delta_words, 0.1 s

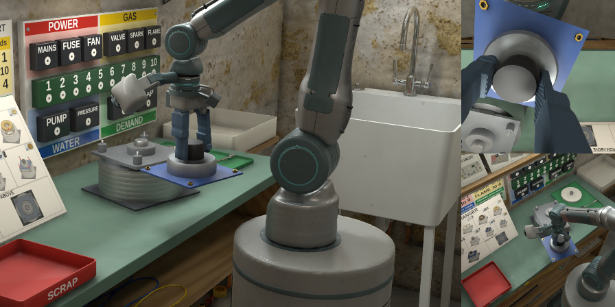R -87 456 1607, -1 100 1, -69 0 -73, 54. Base. Camera 632, 1 27 96, 100 -4 0

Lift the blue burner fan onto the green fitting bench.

R left 2 down 15 near 42 tipaway 0 close 10 B500500500
